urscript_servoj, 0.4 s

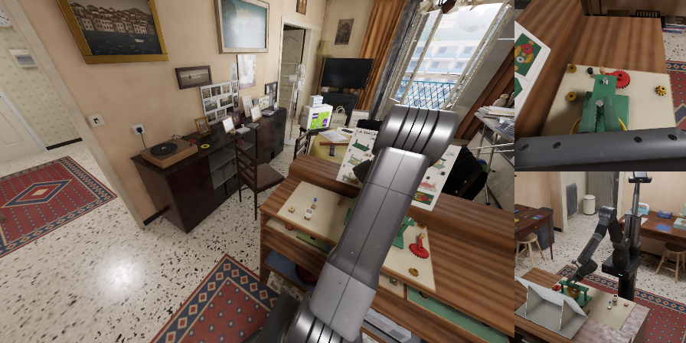R joints 2 43 74 127 -60 100, 636 -134 145, 18 -70 -69, -97 -25 0, 9. Torso joints 513. Base. Camera -95 50 687, 68 47 -57, 57 -82 0
servoj([0.0346, 0.7538, 1.2874, 2.2225, -1.0502, 1.7520])
rq_move(233)
set_torso([0.513])
set_base([0.000, 0.000, 0.0000])

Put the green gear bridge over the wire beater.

servoj([0.0334, 0.7614, 1.2937, 2.2132, -1.0386, 1.7600])
rq_move(255)
set_base([0.000, 0.000, 0.0003])
